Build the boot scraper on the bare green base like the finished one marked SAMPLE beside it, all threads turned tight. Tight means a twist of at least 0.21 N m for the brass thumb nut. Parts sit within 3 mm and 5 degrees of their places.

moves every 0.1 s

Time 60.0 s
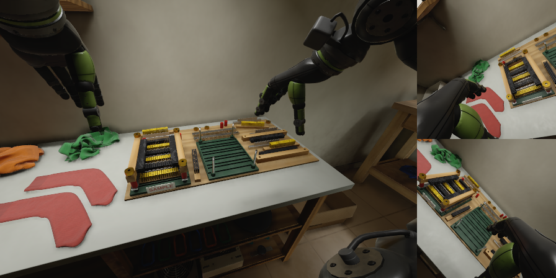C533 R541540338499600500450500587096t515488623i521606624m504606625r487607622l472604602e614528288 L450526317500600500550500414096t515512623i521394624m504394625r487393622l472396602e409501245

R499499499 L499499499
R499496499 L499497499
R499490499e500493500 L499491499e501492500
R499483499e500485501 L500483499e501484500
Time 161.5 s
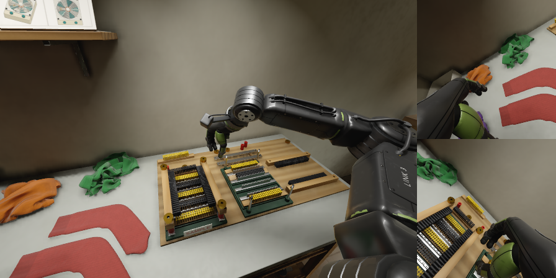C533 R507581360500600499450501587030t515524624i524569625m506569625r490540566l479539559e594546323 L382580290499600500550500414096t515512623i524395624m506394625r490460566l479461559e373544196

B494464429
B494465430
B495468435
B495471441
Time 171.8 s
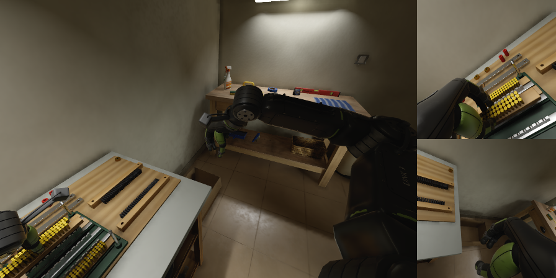C533 R506581360500600499450501587030t515524624i524569625m506569625r490540566l479539559e593546323 L389614302493600507591509459016t515469624i524438625m506437625r490458556l478458551e374551224

L523512508
L510505502501500500500
hold
L499498498500500500500
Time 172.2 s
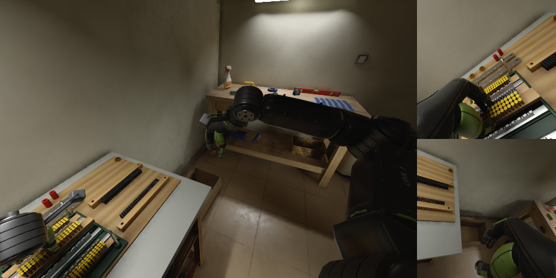C533 R506581360500600499450501587030t515524624i524569625m506569625r490540566l479539559e593546323 L394616304493599508591510459016t515469624i524438625m506437625r490458556l478458551e375552230

hold
L499503500501499500500
L497511502503498501500
L497517502503498501500
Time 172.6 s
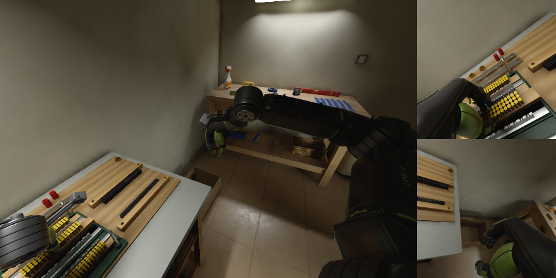C533 R506581360500600499450501587030t515524624i524569625m506569625r490540566l479539559e593546323 L392620305492599510591511461016t515469624i524438625m506437625r490458556l478458551e375554230

L498518500
L499514499
L500509498
L501504497
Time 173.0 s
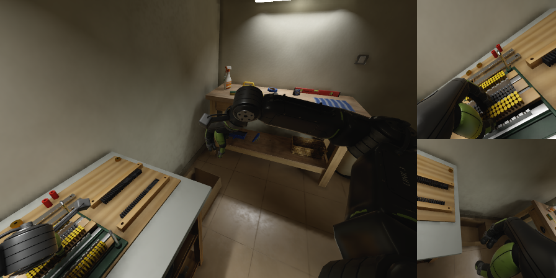C533 R506581360500600499450501587030t515524624i524569625m506569625r490540566l479539559e593546323 L392626305492599510592512461016t515469624i524438625m506437625r490458556l478458551e376558231

L501501494e500497500
L501501495499500500500e501497502
L500502498496500500500
L499502500494499499500
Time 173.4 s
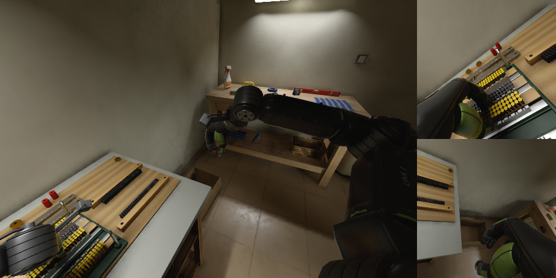C533 R506581360500600499450501587030t515524624i524569625m506569625r490540566l479539559e593546323 L392626304492599507592510461016t515469624i524438625m506437625r490458556l478458551e376557232

L496500501495499496500
L495499501497500494500
L497500500498500495500
L498500499
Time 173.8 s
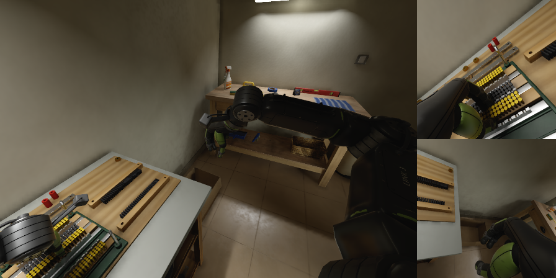C533 R506581360500600499450501587030t515524624i524569625m506569625r490540566l479539559e593546323 L392627305499600502592502461016t515469624i524438625m506437625r490458556l478458551e376557232

L499500499
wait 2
Lt501489497i499506498m500505498r500499500
Lt500496499i500502499m500502499
Lt500501500i500499500m500499500r500501500
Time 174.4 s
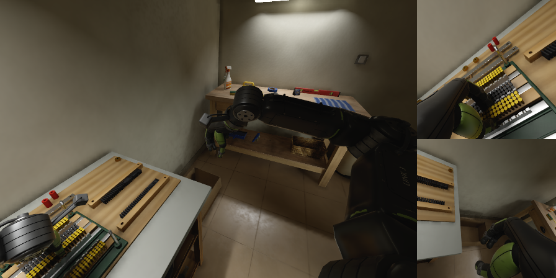C533 R506581360500600499450501587030t515524624i524569625m506569625r490540566l479539559e593546323 L391627305499600502592502461017t515469624i524438625m507437625r490457556l478458551e376557232

L499498498t500503500i500497500m500497500r500501500
L493486494t500504500i500495500m500495500
L485474488t500506500i500493500m500493500r500501504l501502502
L474475479i500495500m500496500l501503504
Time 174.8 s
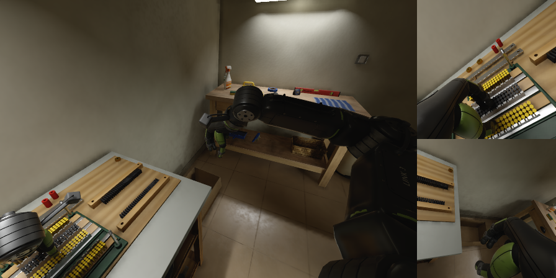C533 R506581360500600499450501587030t515524624i524569625m506569625r490540566l479539559e593546322 L388621302499600502592502461027t515474624i524432625m507432625r490459557l478458551e374554227

L464480471t500502500r500501507l500501504e491491456
L460483469499500499500l500501503e493492453
L458484468r500500504e496496452
L458484469r500500502l500500502e499497453
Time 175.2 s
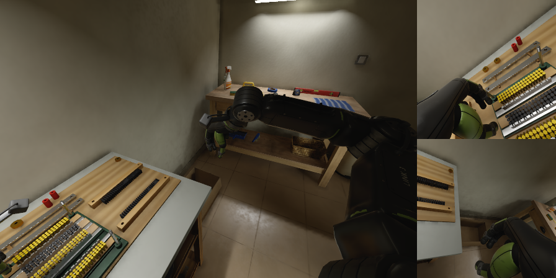C533 R506581360500600499450501587030t515524624i524569625m506569625r490540566l479539559e593546323 L371614290500600501592501461031t515476624i524430625m507430625r490460564l478461556e371552207

L460484470r500500502l500500502
L460484469
L459486468l500500502
L459492468l501500502
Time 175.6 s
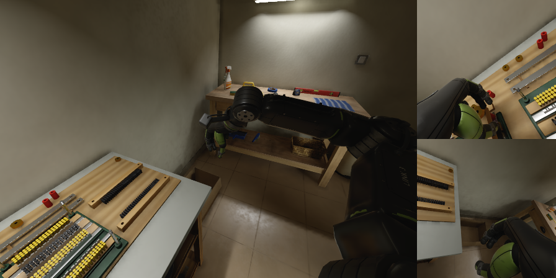C533 R506581360500600499450501587030t515524624i524569625m506569625r490540566l479539559e593546323 L353608276500600501592500461031t515476624i524430625m507430625r490460566l478461558e373552189

L459500469
L459510470
L462519471
L467529474
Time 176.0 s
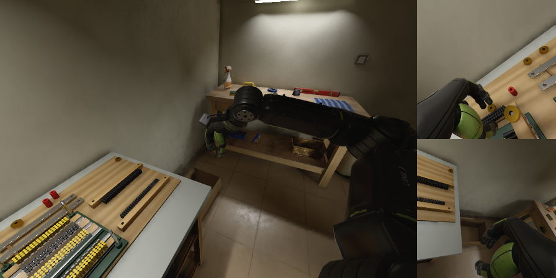C533 R506581360500600499450501587030t515524624i524569625m506569625r490540566l479539559e593546323 L337611264500600500592500461031t515476624i524430625m507430625r490460566l479461559e376555178

L472534478500500501500
L477532482
L484525486
L492513492
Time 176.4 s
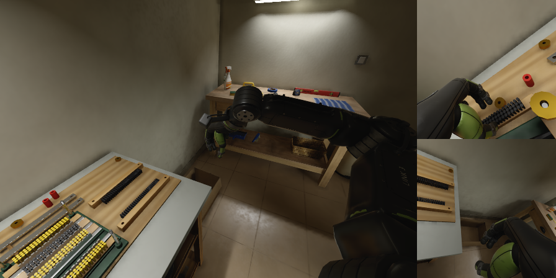C533 R506581360500600499450501587030t515524624i524569625m506569625r490540566l479539559e593546323 L325626255500600500592500461031t515476624i524430625m507430625r490460566l479461559e377557177

L498503497
hold
hold
L508486507500500501500t500495500i500511500m500510500
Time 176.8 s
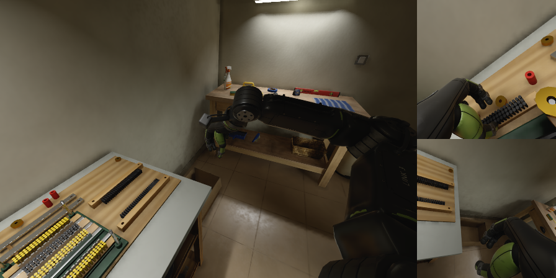C533 R506581360500600499450501587030t515524624i524569625m506569625r490540566l479539559e593546323 L324627254499600500592501461031t515476624i524430625m507430625r490460566l479461559e377558177

L515474513500500502500
L520466518500500502500t500495500i499505500m500504500
L523463521501500502500t500495500i499503500m500503500
Re500501500 L526466525501500503500t500496500i500501500e496492511
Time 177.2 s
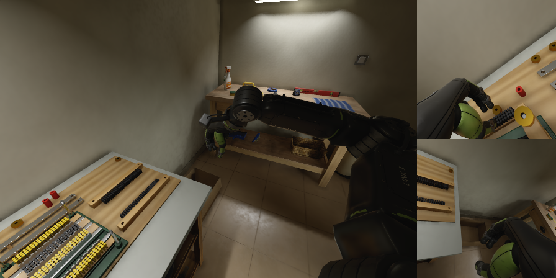C533 R506581360500600499450501587030t515524624i524569625m506569625r490540566l479539559e593546323 L332612263496600501592504461015t515469625i523439626m507439625r490460566l479461559e376556178

L529474528501501503500t500498500i500501500m499500500e495490517
L533484532501501504500t500494498i500504499m499503499
L535494533501500504500t500499500i500501500m499500500
L536500534502500504500t500494498i500503499m500503499r500500499l500500499
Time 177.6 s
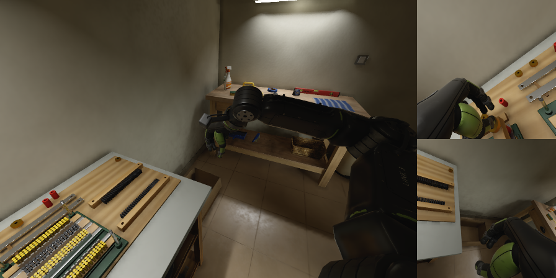C533 R506581360500600499450501587030t515524624i524569625m506569625r490540566l479539559e593546323 L346607278489599503591511461009t515466624i524442625m506441625r490460566l479461559e374553187

L536503534502501504500t501490497i499504498m500504498r500500497l500500497
L536504533501501503500t500501501i500499501m501500501r500500501l500501500
L536505534501500503500i500497501r500500501l500500501e497496543
L534508533502500504500r500500502e501497548
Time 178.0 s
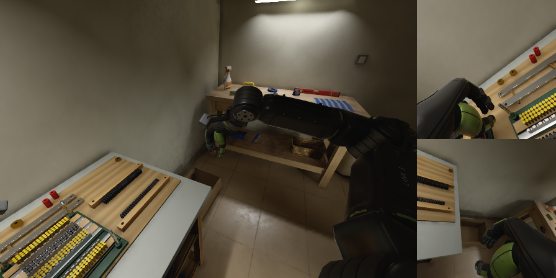C533 R506581360500600499450501587030t515524624i524569625m506569625r490540566l479539559e593546323 L362609293484599506590517461009t515465624i523441625m507441625r490460566l479461559e372552205

L534513533502500504500m500499500l500500501
L533517531501500504500
L531520529501501503500
L526520524501501503500
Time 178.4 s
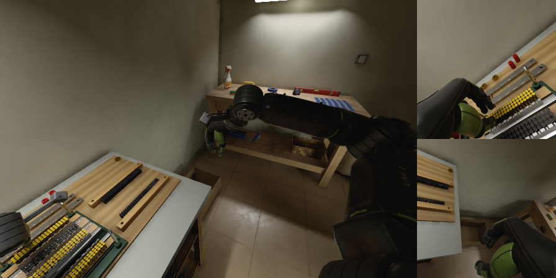C533 R506580360500600499450501587030t515524624i524569625m506569625r490540566l479539559e593546323 L375617307478597508589523460010t515466625i523441625m506441625r490460566l479461560e374554225

L519514518e509507530
L511507509501500501500
L503502501
hold
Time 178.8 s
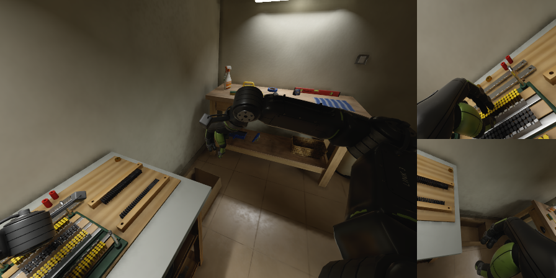C533 R506581360500600499450501587030t515524624i524569625m506569625r490540566l479539559e593546323 L379621311477597508589525461010t515466625i523441625m506441625r490460566l479461560e376556233

hold
hold
hold
L499499499
hold
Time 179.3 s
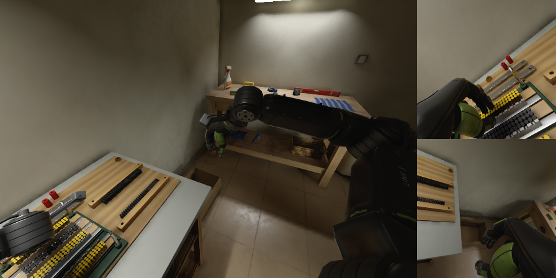C533 R506581360500600499450501587030t515524624i524569625m506569625r490540566l479539559e593546323 L379621311477597508589525461010t515466625i523441625m506441625r490460566l479461560e376556233

L499499498
hold
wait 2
Lt504498500i501495501m500499501
Lt527488496i503474502m500488504r500501505l500500501
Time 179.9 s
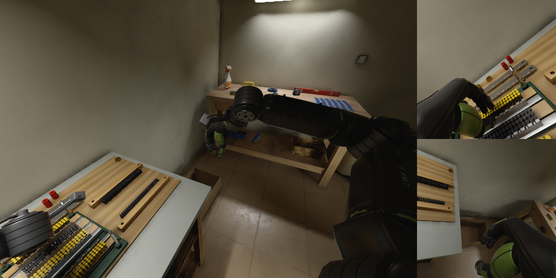C533 R506581360500600499450501587030t515524624i524569625m506569625r490540566l479539559e593546323 L379621310477597508589525461011t516466625i524440625m506440625r490460566l479461560e376556233

Lt545470484i504444493m500453504r498491535l500500514
Lt544455469i503429475m499426490r493448553l493478540
Lt520448458i500445472m498426475r492404530l483435536
Lt497457464i499472479m498454474r495412500l479423513
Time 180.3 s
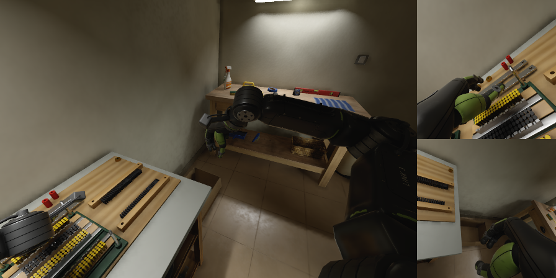C533 R506581360500600499450501587030t515524624i524569625m506569625r490540566l479539559e593546323 L379621310477597508589525461040t568422596i528367607m506368620r484411621l472439601e376556233

Lt493477478i499491491r499450482l487443489
Lt495493494i499500500m499496496r501487491l497482491
Lt499508506i494518515m499521514r500506504l500496497
Lt494521513i490552527m499568519r502546516l502516509
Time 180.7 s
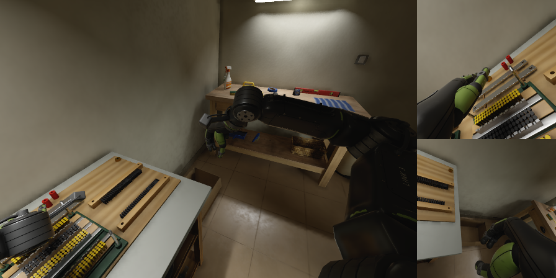C533 R506581360500600499450501587030t515524624i524569625m506569625r490540566l479539559e593546323 L379621310477597508589525461027t561401577i525364605m504354609r483364606l460384593e376556233

Lt482534512i492579522m501598487r505586495l511557507
Lt470542501i497570508m502579458r507583458l517575478
Lt471536493i500539498m503538457r505548451l513554460
Lt480524493m501508479l508519464
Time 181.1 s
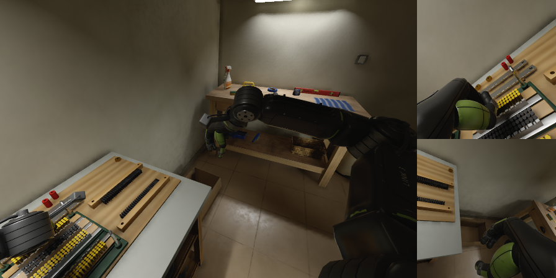C533 R506581360500600499450501587030t515524624i524569625m506569625r490540566l479539559e593546323 L379621310477597508589525461000t532444585i517446626m506455584r490459578l475460577e376556233

Lt491510497i500504499m500502493l503502486
Lt496502498i501504499m500500494r500500494l501500495
L501502499t498502499l501500496
L502508499501500500500i500502499
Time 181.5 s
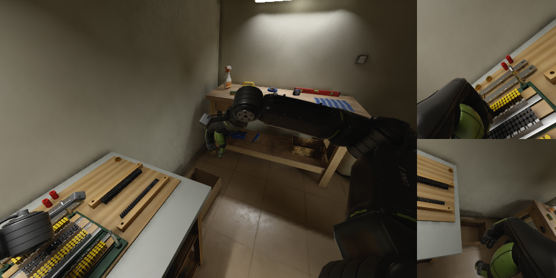C533 R506581360500600499450501587030t515524624i524569625m506569625r490540566l479539559e593546323 L379621310477597508589525461000t523455582i517451625m506456575r490460567l477461561e376557233

L502513498t499501499
L502513498501501500500t499500499
L502511499501501500500i500501500
L500509499i500500501
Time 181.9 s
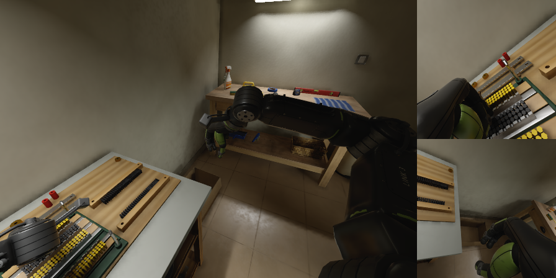C533 R506581360500600499450501587030t515524624i524569625m506569625r490540566l479539559e593546323 L380627310477597510588525460000t522456581i517452624m506456574r490460566l478461560e376560233

L500508499i500501500
L500507499
L500506499
L500504499i500499500
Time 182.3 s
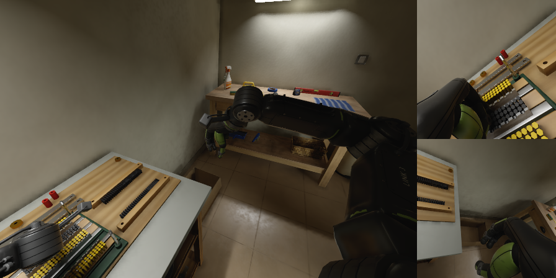C533 R506581360500600499450501587030t515524624i524569625m506569625r490540566l479539559e593546323 L380631310477597510588525460000t521456580i517453624m506456574r490460566l478461560e377562234

hold
L502500498e501497503
L503500497i500498501
L504499497
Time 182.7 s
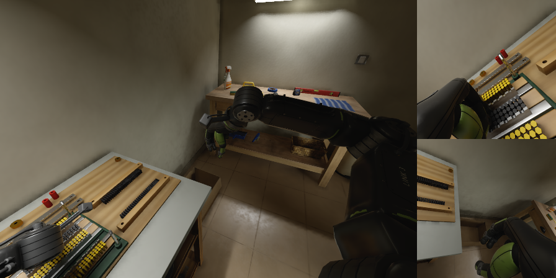C533 R506581360500600499450501587030t515524624i524569625m506569625r490540566l479539559e593546323 L380631310477597510588525460000t521456580i517452625m506456574r490460566l478461560e377561234

hold
Li500501500
L500499499i500502499
L498498500i500503499
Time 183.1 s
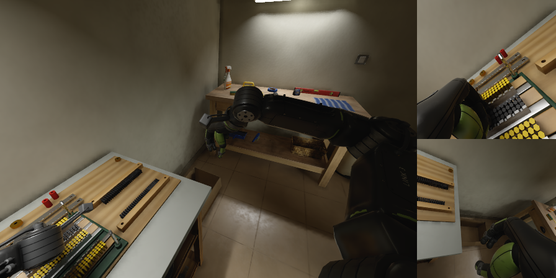C533 R506581360500600499450501587030t515524624i524569625m506569625r490540566l479539559e593546323 L381631310477597510588525460000t521456580i517449625m506456574r490460566l478461560e377561234

L497496500
L497493500i500503499
L498490500
L498487500
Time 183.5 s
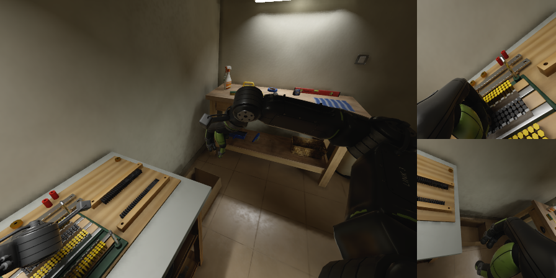C533 R506581360500600499450501587030t515524624i524569625m506569625r490540566l479539559e593546323 L380629311477597510588525460000t521456580i517453624m506456574r490460566l478461560e377560234

L499485499i500499500
L501485498
L501489498
L500494499
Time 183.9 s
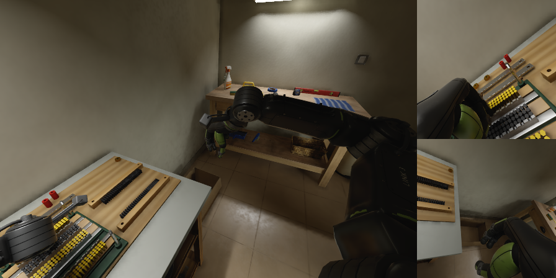C533 R506581360500600499450501587030t515524624i524569625m506569625r490540566l479539559e593546323 L380623310477597510588525460000t521456580i517452624m506456574r490460566l478461560e376558233

L500498499
hold
hold
hold
L507501496
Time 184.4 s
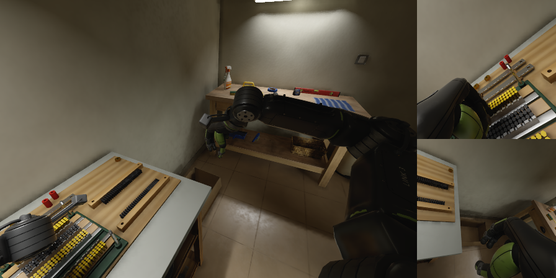C533 R506581360500600499450501587030t515524624i524569625m506569625r490540566l479539559e593546323 L380623310477597510588525460000t521456580i517452624m506456574r490460566l478461560e376558232

L512502493
L511504494
L507506496
L503507497
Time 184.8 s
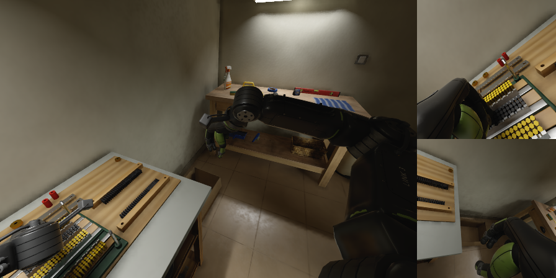C533 R506581360500600499450501587030t515524624i524569625m506569625r490540566l479539559e593546323 L384625308477597510588525460000t521456580i517452624m506456574r490460566l478461560e376559233

L500506498e501499503
L499503500i499497501e501498503
L498503500
L496503500
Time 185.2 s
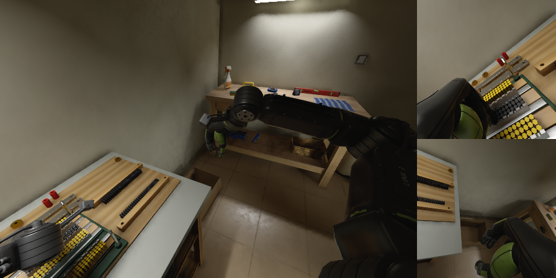C533 R506581360500600499450501587030t515524624i524569625m506569625r490540566l479539559e593546323 L383626309477597511588526460000t521456580i517453624m506456574r490460566l478461560e376559234

L495503501
L495504501i499496502
L494504501i499495502
L494504500i499496502
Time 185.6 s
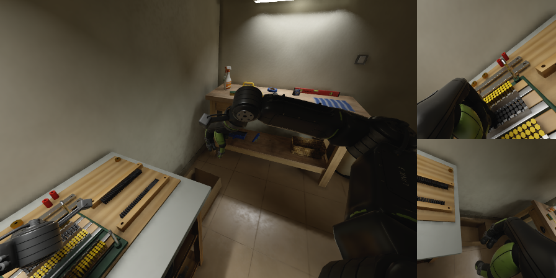C533 R506581361500600499450501587030t515524624i524569625m506569625r490540566l479539559e592546323 L382626310477597511588526460000t521456580i518458622m506456574r490460566l478461560e376559234

L494504500500499500500i499494502
L495502499i499492503
L496499499i499493502
L497495498i499495502
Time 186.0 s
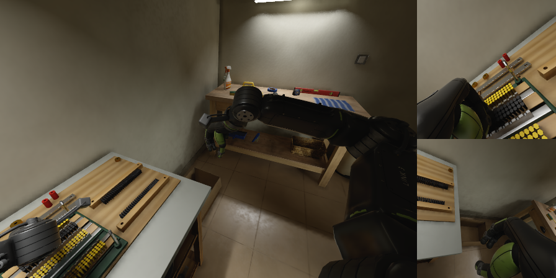C533 R506581360500600499450501587030t515524624i524569625m506569625r490540566l479539559e593546323 L381625310477597511588525461000t521457580i518455623m506456574r490460566l478461560e376559234

L498491498i499494502
L500491498i499496501
L501495498i500499500
hold
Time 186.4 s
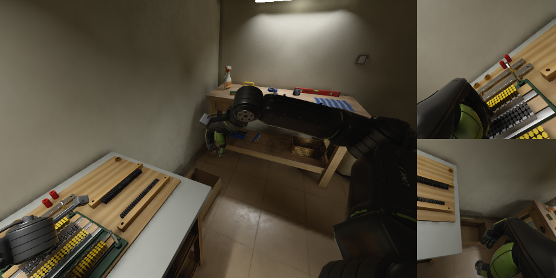C533 R506581360500600499450501587030t515524624i524569625m506569625r490540566l479539559e593546323 L381623310477597510588525461000t521456580i518454624m506456574r490460566l478461560e376558233

hold
L501496499498510499500i500498501
L502493498496520499500
L502491497495526499500e493487475
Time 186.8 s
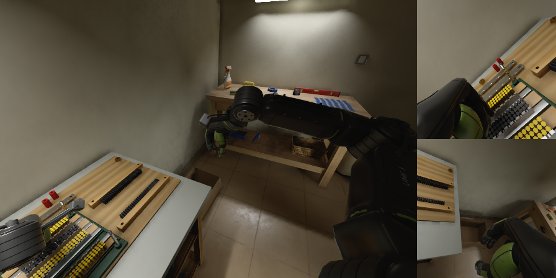C533 R506581360500600499450501587030t515524624i524569625m506569625r490540566l479539559e593546323 L382621309480597510579523443000t521456580i518453624m506456574r490460566l478461560e375556228

L503491497494530499500
L503493498493532500500
L503497498493532501500
L503498498494532502500
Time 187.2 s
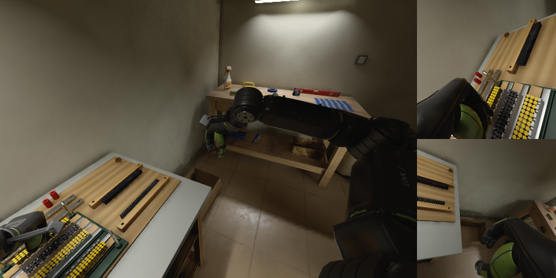C533 R506582360500600499450501587030t515524624i524569625m506569625r490540566l479539559e593546323 L383620309483598508543515411000t521456580i518452625m506456574r490460566l478461560e372552217

L503499498494532502500e499489485
L503498498494532503500
L504498498495531504500
L504498498495531505500
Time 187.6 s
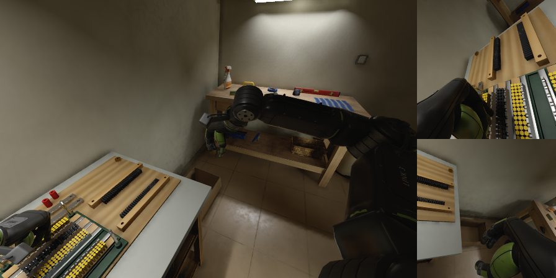C533 R506581360500600499450501587030t515524624i524569625m506569625r490540566l479539559e593546323 L385619308482598507496506400000t521456580i518452625m506456574r490460566l478461560e372547212

L503499498496531506500
L503498499498527505500
L503498498498521504500e500501502
L502498498499512503500
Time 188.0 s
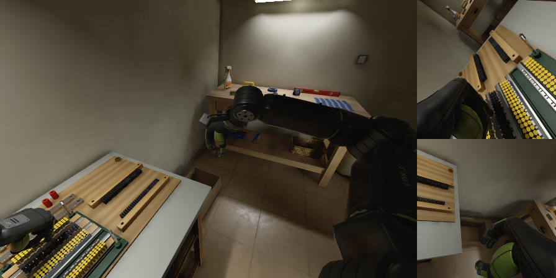C533 R506581360500600499450501587030t515524624i524569625m506569625r490540566l479539559e593546323 L386619308478597510461501408000t521456580i518452625m506456574r490460566l478461560e373544213

L501500498500505501500
hold
hold
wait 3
L501499498
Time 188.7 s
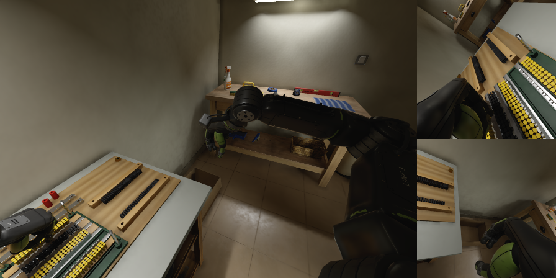C533 R506581360500600499450501587030t515524624i524569625m506569625r490540566l479539559e593546323 L386619308478597511459501409000t521456580i518452625m506456574r490460566l478461560e372545212

hold
hold
hold
Lt500489507i502494502m499506498r501505498l501504499
hold
